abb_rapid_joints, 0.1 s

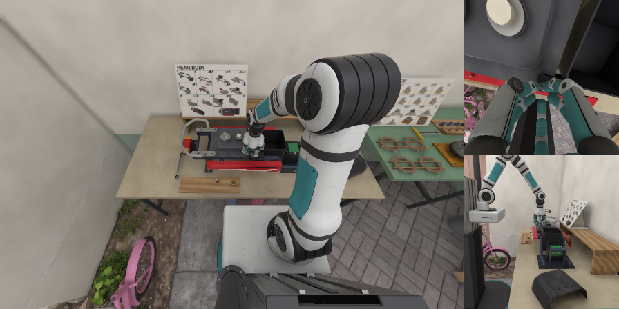R joints -11 19 124 0 37 141, 482 83 213, 0 0 -100, -64 -77 0, 22, tips 0 -19 147, 18 -6 147, 11 15 146, -11 15 147, -18 -6 146. Torso joints 713. Base. Head 0 57. Camera 13 187 906, 54 0 -84, 0 -100 0
MoveAbsJ [-11.1,18.6,123.8,-0.2,37.3,140.8], vmax, fine, tool0;
g_MoveTo 22.1;
Set_thumb [0.0,-19.2,146.7];
Set_index [17.7,-6.0,146.6];
Set_middle [11.2,15.2,146.3];
Set_ring [-11.1,15.4,146.5];
Set_little [-17.8,-6.2,146.4];
Set_torso [713.2];
Set_base [0.0,0.0,0.0];
Set_head [0.1,57.0];

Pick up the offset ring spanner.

MoveAbsJ [-14.3,16.5,123.7,-0.2,39.9,138.9], vmax, fine, tool0;
Set_thumb [0.0,-19.2,146.6];
Set_index [17.3,-6.0,146.6];
Set_middle [10.9,14.8,146.3];
Set_ring [-11.2,15.5,146.5];
Set_little [-17.4,-6.9,146.8];
Set_base [-0.2,-0.2,0.0];
